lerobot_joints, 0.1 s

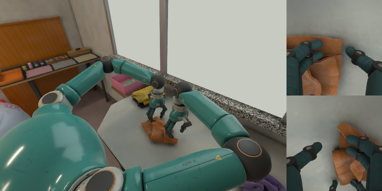R joints 121 62 -74 105 -79 90 89, 502 -114 49, -5 2 -100, -95 31 6, 44, tips 0 -31 145, 12 30 147, -12 30 147. L joints 133 49 -94 93 -74 78 60, 527 47 18, -5 0 -100, 98 -17 -5, 41, tips 0 30 145, 12 -29 146, -12 -28 146. Torso joints 274. Base. Camera 105 -405 598, 50 66 -56, 77 -64 -8
{"right_j1.pos": 121.1, "right_j2.pos": 61.8, "right_j3.pos": -74.4, "right_j4.pos": 104.9, "right_j5.pos": -79.4, "right_j6.pos": 90.3, "right_j7.pos": 88.7, "right_grip.pos": 35, "right_thumb_x.pos": 0.0, "right_thumb_y.pos": -31.3, "right_thumb_z.pos": 145.4, "right_index_x.pos": 11.5, "right_index_y.pos": 30.3, "right_index_z.pos": 146.8, "right_middle_x.pos": -11.5, "right_middle_y.pos": 30.1, "right_middle_z.pos": 146.7, "left_j1.pos": 133.2, "left_j2.pos": 48.5, "left_j3.pos": -94.2, "left_j4.pos": 92.8, "left_j5.pos": -73.7, "left_j6.pos": 78.4, "left_j7.pos": 59.7, "left_grip.pos": 33, "left_thumb_x.pos": 0.0, "left_thumb_y.pos": 30.0, "left_thumb_z.pos": 145.0, "left_index_x.pos": 11.5, "left_index_y.pos": -28.7, "left_index_z.pos": 146.2, "left_middle_x.pos": -11.5, "left_middle_y.pos": -28.5, "left_middle_z.pos": 146.3, "t1.pos": 274.0, "forward.pos": 0.0, "left.pos": 0.0, "turn_left.pos": 0.0}

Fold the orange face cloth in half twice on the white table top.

{"right_j1.pos": 121.0, "right_j2.pos": 62.5, "right_j3.pos": -74.2, "right_j4.pos": 105.8, "right_j5.pos": -78.8, "right_j6.pos": 90.0, "right_j7.pos": 93.1, "right_grip.pos": 36, "right_thumb_x.pos": 0.0, "right_thumb_y.pos": -31.5, "right_thumb_z.pos": 145.4, "right_index_x.pos": 11.5, "right_index_y.pos": 30.0, "right_index_z.pos": 146.8, "right_middle_x.pos": -11.5, "right_middle_y.pos": 30.8, "right_middle_z.pos": 146.7, "left_j1.pos": 133.1, "left_j2.pos": 48.5, "left_j3.pos": -94.3, "left_j4.pos": 92.8, "left_j5.pos": -73.8, "left_j6.pos": 78.3, "left_j7.pos": 59.7, "left_grip.pos": 33, "left_thumb_x.pos": 0.0, "left_thumb_y.pos": 30.3, "left_thumb_z.pos": 145.1, "left_index_x.pos": 11.5, "left_index_y.pos": -28.5, "left_index_z.pos": 146.2, "left_middle_x.pos": -11.5, "left_middle_y.pos": -28.6, "left_middle_z.pos": 146.3, "t1.pos": 274.0, "forward.pos": 0.0, "left.pos": -0.1, "turn_left.pos": 0.0}
